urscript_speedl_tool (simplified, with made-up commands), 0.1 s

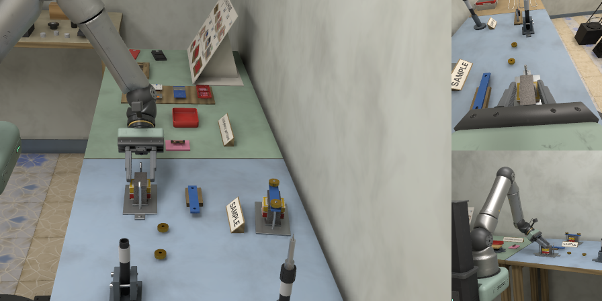R -164 681 1158, 9 60 -80, -99 0 -11, 44. Base. Camera 746, 3 46 89, 100 -6 0

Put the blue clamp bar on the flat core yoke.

speedl(in_tool([0.044, 0.000, -0.033, 0.00, 0.00, 0.00]), a=5)
rq_move(152)
set_base([0.000, 0.000, 0.00])
